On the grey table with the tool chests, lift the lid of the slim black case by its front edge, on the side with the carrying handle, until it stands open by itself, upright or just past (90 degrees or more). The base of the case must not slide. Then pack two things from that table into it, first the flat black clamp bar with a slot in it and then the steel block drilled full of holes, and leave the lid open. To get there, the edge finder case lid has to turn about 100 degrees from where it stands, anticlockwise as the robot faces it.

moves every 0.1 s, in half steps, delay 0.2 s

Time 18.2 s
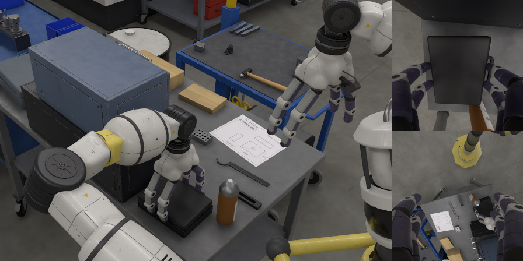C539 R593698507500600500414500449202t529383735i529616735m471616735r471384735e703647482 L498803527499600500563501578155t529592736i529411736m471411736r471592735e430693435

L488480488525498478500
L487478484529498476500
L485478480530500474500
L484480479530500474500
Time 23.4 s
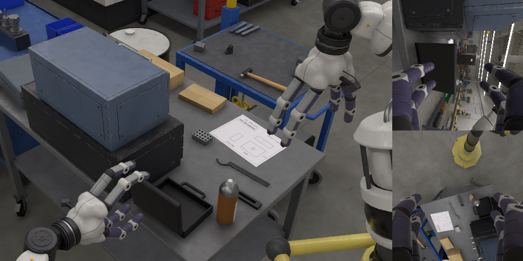C539 R593698507500600500414500449202t529383735i529616735m471616735r471384735e703647482 L466764496562520576512402516140t529588735i529422734m471422734r471581735e409745314

L513418560478502520500t500490500i500512500m500512500r500488500
L518420566476500521500t500490500i500512500m500512500r500488500
L523428568476498521500t500490500i500512500m500512500r500488500
L529438566478498520500t500489500i500512500m500512500r500488500
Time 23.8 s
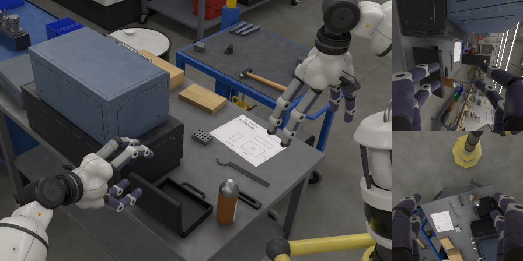C539 R593698507500600500414500449202t529383735i529616735m471616735r471384735e703647482 L467748507559541570526409532112t529576735i529438734m471437734r471566735e403737330

L532446564480500520500t500488500i500512500m500512500r500488500
L537452565480500520500t500488500i500512500m500512500r500488500e498482660
L544458566478500520500t500488500i500512500m500512500r500488500e509470666
L548464566478498520500t500488500i500511500m500511500r500488500e520456657
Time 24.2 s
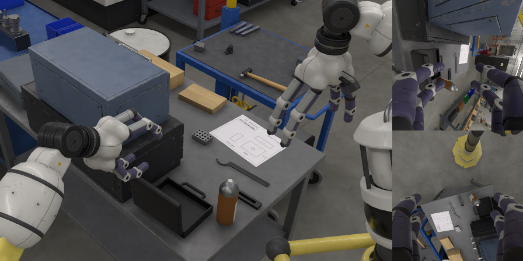C539 R593698507500600500414501449202t529383735i529616735m471616735r471384735e703647482 L472736520551561561538420547083t529561735i529452734m471451734r471551735e398736362

L554472564478498520500t500488500i500504500m500505500r500489500e532450654
L558476564479500522500t500488500i500504500m500504500r500495500
L567486563477500523500t500488500r500496500
L576494565475500524500t500499499i500505499m500505499r500496499e567432643
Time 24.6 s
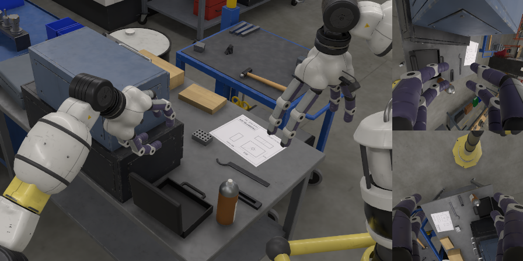C539 R593698507500600500414501449202t529383735i529616735m471616735r471384735e703647482 L482730533542576549548435559057t529546735i529463734m471463734r471538735e403728396

L582506563475500524500t500499500i500501500m500501500r500499500e575412622
L588514556475500524500t500497499i500503499m500503499r500497499e584390603
L592524551474498526500t500491499i500508498m500508498r500491498e596388596
L594532546477498527500t500488497i500514496m500514496r500485495e604414599
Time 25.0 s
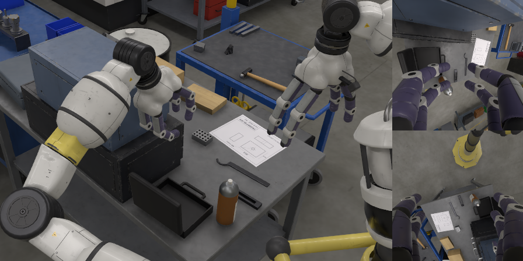C539 R593698507501600500414500449202t529383735i529616735m471616735r471384735e703647482 L497730545530590532557456569048t529540734i529466734m471466734r471535734e417713426

L598544540476500526500t500500501i500499500m500500501r500500501e610444603
L597554532477500523500i500492503m500492503r500508503e608466597
L595562524479500522500t500505502i500489503r500511503
L592566517483500521500
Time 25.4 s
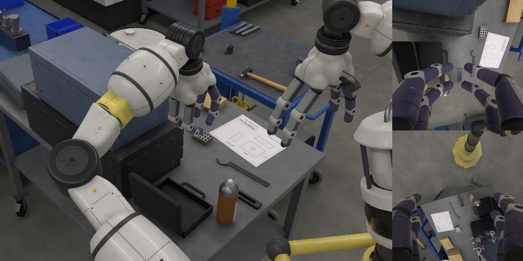C539 R593698507500600500414500449202t529383735i529616735m471616735r471384735e703647482 L516738553514598513562481576033t529532733i529473732m471473733r471527733e439696448

L589572509487502516500m500498500
L583572505493502509500
L580576498
L577578492
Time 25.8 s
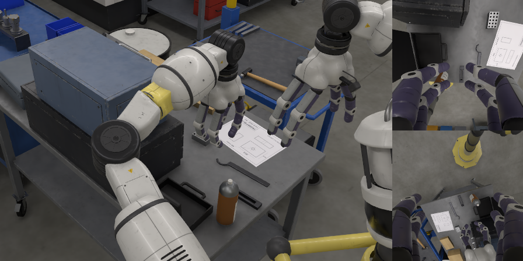C539 R593698507500600500414500449202t529383735i529616735m471616735r471384735e703647482 L535753556500600500564500577045t529535735i529465734m471465735r471535734e461694465

L574580490e520524522
L573584488501500497500
L570582485
L567586479
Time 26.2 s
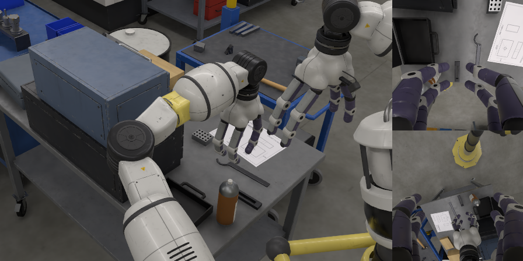C539 R593698507500600500414500449202t529383735i529616735m471616735r471384735e703647482 L551770554498600500564501577045t529535735i529465734m471465735r471535734e469699472

L558586479
L548578481
L537564484
L520542491
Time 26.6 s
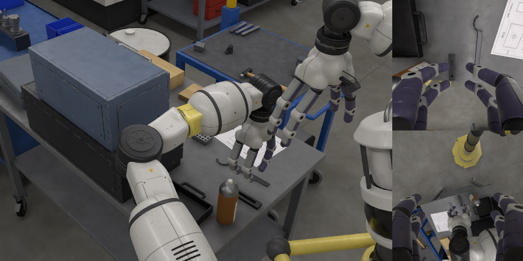C539 R593698507500600500414500449202t529383735i529616735m471616735r471384735e703647482 L565788550499600500564501577045t529535735i529465734m471465735r471535734e474706477

L508526494
hold
L500502500
hold
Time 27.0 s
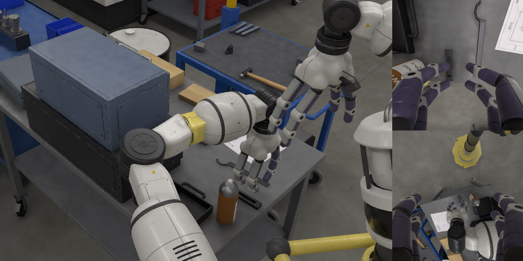C539 R593698507500600500414500449202t529383735i529616735m471616735r471384735e703647482 L569797548499600500564501577045t529535735i529465734m471465735r471535734e475711479

hold
L485510485
L471520473
L468540472e462512484
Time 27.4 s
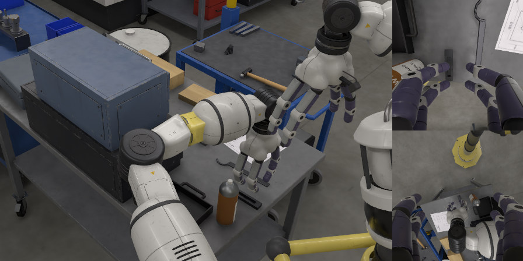C539 R593698507500600500414500449202t529383735i529616735m471616735r471384735e703647482 L569797548500600500564500577045t529535735i529465734m471465735r471535734e474712478

L479556481
L492562491
L499552498
L500536500
